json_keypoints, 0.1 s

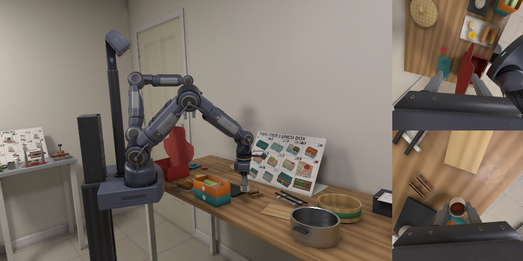R 519 -309 98, 0 0 -100, -44 -90 0, 40. L 397 261 371, 0 0 -100, -81 -59 1, 70. Base. Camera 51 -1419 559, 22 96 -16, 97 -23 -5
{"right": {"points": [518.6, -308.8, 217.8, 532.1, -281.6, 97.8, 505.3, -335.6, 97.7]}, "left": {"points": [397.9, 262.0, 491.0, 361.3, 234.7, 371.2, 433.7, 288.0, 370.7]}, "base": [0.0, 0.0, 0.000]}

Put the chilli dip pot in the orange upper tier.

{"right": {"points": [496.5, -294.0, 253.1, 513.7, -269.6, 133.1, 479.4, -317.9, 133.0]}, "left": {"points": [421.8, 273.1, 467.4, 394.8, 245.6, 347.3, 449.4, 300.8, 347.5]}, "base": [0.1, 0.1, 0.000]}
